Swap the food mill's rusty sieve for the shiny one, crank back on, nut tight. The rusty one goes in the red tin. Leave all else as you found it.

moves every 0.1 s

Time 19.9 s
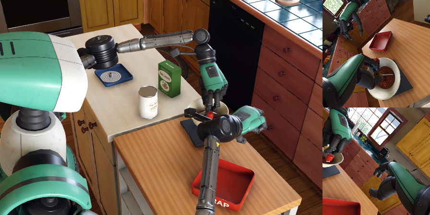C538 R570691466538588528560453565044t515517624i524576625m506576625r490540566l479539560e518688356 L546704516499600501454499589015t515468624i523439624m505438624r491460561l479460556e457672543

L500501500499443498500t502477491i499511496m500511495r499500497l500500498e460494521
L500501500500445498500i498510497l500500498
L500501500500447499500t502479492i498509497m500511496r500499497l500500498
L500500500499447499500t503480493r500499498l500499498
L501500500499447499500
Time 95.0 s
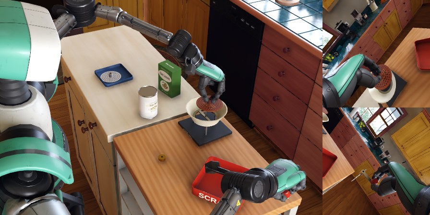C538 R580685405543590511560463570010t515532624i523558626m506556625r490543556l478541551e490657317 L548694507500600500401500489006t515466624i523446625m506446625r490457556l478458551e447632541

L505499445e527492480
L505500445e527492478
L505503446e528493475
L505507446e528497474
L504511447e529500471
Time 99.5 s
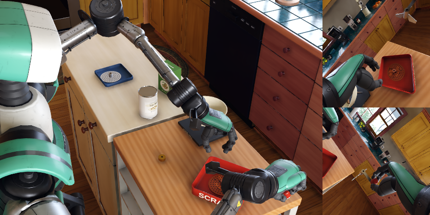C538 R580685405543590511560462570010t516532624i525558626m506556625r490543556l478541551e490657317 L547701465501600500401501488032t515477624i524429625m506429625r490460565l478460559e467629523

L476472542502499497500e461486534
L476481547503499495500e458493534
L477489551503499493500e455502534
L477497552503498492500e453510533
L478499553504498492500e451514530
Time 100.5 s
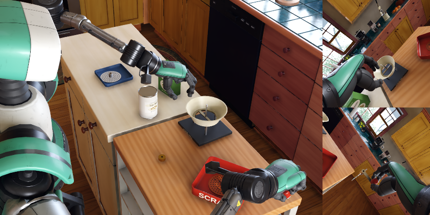C538 R580685405543590511560462570010t516532624i525558625m506556625r490543556l478541551e490657317 L523692517525596512405527484032t515477624i524429625m506429625r490460566l478460559e416642552

L471499549501498498500
L469499548500497500500
L467499547500497501500
L465500545499498503500
L464499544498498505500
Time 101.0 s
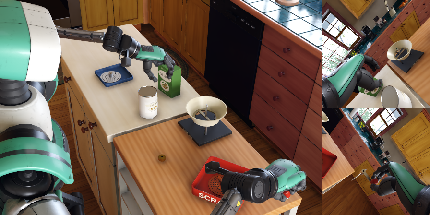C538 R580685405543590511560462570010t516532624i525558625m506556625r490543556l478541551e490657317 L506692541525596513406527480032t515477624i524429625m506429625r490460566l478460559e388657548

L462499542497497507500
L461500541496497508500e474516485
L460500540496497509500e481513487
L460499540496498510500e484511489
L460501540496498510500
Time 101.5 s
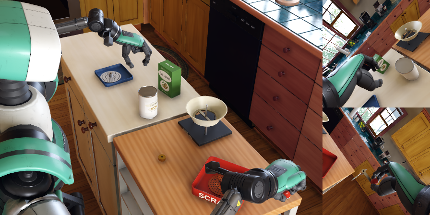C538 R580685405543590511560462570010t516532624i525558625m506556625r490543556l478541551e490657317 L485692562511599506404513475032t515477624i524429625m506429625r490460566l478460559e375665540

L461506540496498509500
L463514540497498507500
L467522539498498505500e492506493
L470530537499499503500e494506494
L474536535499500502500e496507495
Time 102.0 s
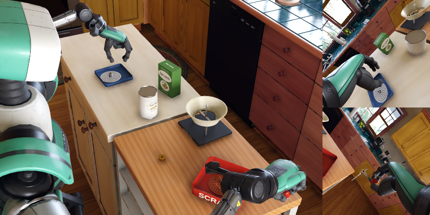C538 R580685405543590511560462570010t516532624i525558625m506556625r490543556l478541551e490657317 L466701582501600500404501472032t515477624i524429625m506429625r490460566l478460559e370667537

L477538533e498505497
L479536530e499504498
L483530524e501503500
L489520516e501503500
L494510509
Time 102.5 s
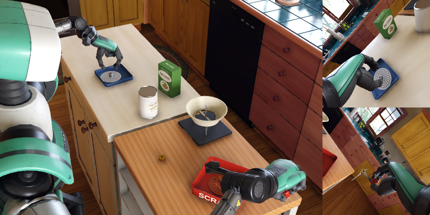C538 R580685405543590511560462570010t516532624i525558625m506556625r490543556l478541551e490657317 L457718596501600500404500472032t515477624i524429625m506429625r490460566l478460559e370669536

hold
L499500501
L500500500
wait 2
L501504502
Rt503526490m499491496 L502509505
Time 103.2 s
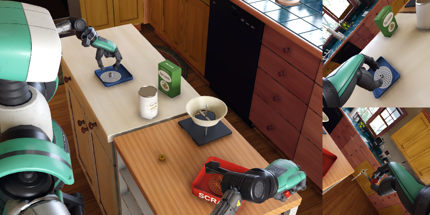C538 R580685405543590511560462570010t516532624i525558625m506556625r490543556l478541551e490657317 L456720597500600500404500472032t515477624i524429625m506429625r490460566l478460559e371669536

L503515506
L502518505t500497500i500501500m500502500
L501516503t500495500i500504500m500504500
L500511501
L500505499t500496500i500504500m500504500
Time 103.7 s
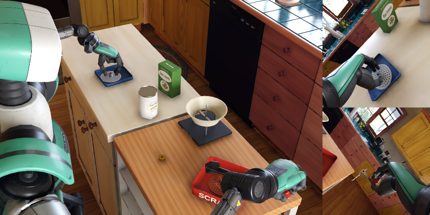C538 R580685405543590511560462570009t515533624i525558625m505556625r490543556l478541551e490657317 L457727599500600500404500472025t515473624i524433625m506432625r490460566l478460559e373669538

Lt500496500i500504500m500504500
Lt500496500m500504500
Lt500496500i500504500m500504500
Ri496483493 Lt500496500i500504500m500504500
Lt500496500i500504500m500504500
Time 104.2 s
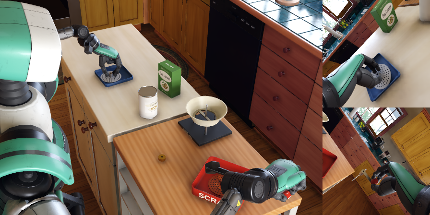C538 R580685405543590511560462570009t515533624i525558625m505556625r490543556l478541551e490657317 L457728599501600500404501472014t515467624i524438625m506438625r490460566l478460559e373669538

L500500500t500496500i500504500m500504500
Lt500496500i500504500m500504500
Lt500501500i500504500m500499500
Li500504500m500499500
Lt500498499i500501500m500501499
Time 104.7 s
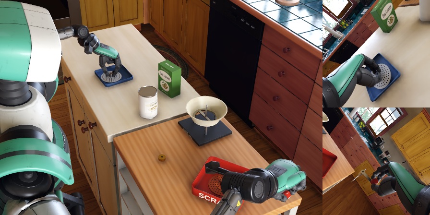C538 R580685405543590511560462570009t514533624i526557625m505556625r490543556l478541551e490657317 L457728599501600500404501472010t515466625i524443625m506440625r490460566l478460559e373669538

Lt501490497i499502499m500505498r500500499
Lt501487496i499502498m500506498r500500497l501500497
Li499504498
Rt506526490i495483492m501491496 Lt501488496i499505498m499506498r500500497
Lt501486496i499507498m499507497r500500497l501500498
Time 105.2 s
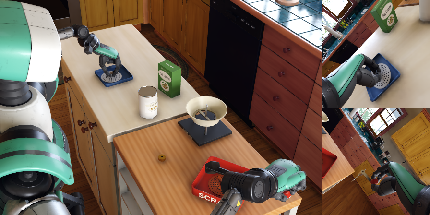C538 R580685405543590511560462570009t514533624i526557625m505556625r490543556l478541551e490657317 L457728599501600500404501472007t515464624i524443625m506441625r490460563l479460557e373669538

Lr500500497l500500498
Lm500507497r500500497l500500498
Lt501486495r500500497l500500498
Lt501485495m500508497l500499498
Lr500499498l500499498
L500499500t501484494i498508497l500499498
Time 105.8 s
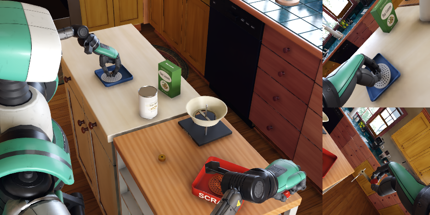C538 R580685405543590511560462570009t515532624i527557625m506556625r490543556l478541551e490657317 L457728599501600500404501472006t516463624i524443625m506442625r491460558l479459553e373669538

L500494500m500508496
L500486500r499499499l500499499e499501499
L501474499m499509496e499500499
Rt506527489i493483492m499490495 L505465496t501483494m499509496r499499499e499497500
L513461488t501482493i498509496m499510495r500498499e500493502
